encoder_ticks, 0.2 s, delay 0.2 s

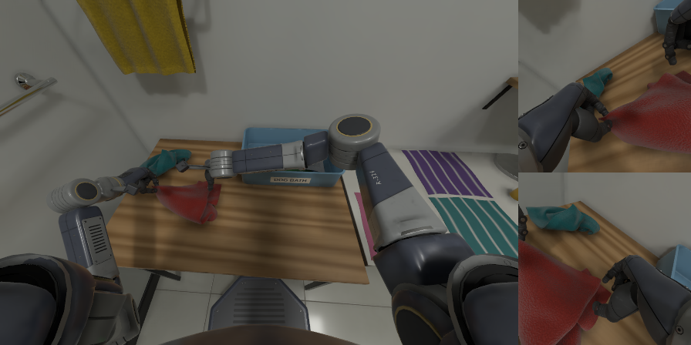R joints -6 86 -107 76 55 -51 92, 480 188 75, -12 27 -96, 97 24 -5, 24, tips 15 19 124, 15 74 126, 6 43 74, -10 41 66, -21 39 59. L joints 86 25 -53 107 45 -80 -17, 448 377 88, 14 -13 -98, -99 0 -14, 0, tips 14 -38 123, 16 -55 124, 6 -45 62, -10 -43 56, -22 -42 51. Torso joints 501. Base. Head 0 52. Camera 108 2 615, 61 0 -79, 0 -100 0
1975,3027,830,2912,2679,1472,3098,24,15,19,124,15,74,126,6,43,74,-10,41,66,-21,39,59,3021,2331,1448,3269,2563,1135,1858,0,14,-38,123,16,-55,124,6,-45,62,-10,-43,56,-22,-42,51,501,0,0,2048,2048,2640

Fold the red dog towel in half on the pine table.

1990,3026,815,2981,2586,1420,3204,26,15,19,124,15,75,126,6,43,74,-10,41,65,-22,39,59,3029,2348,1466,3259,2566,1141,1845,0,16,-46,120,17,-48,121,6,-44,63,-10,-43,55,-21,-41,51,501,0,0,2048,2048,2640
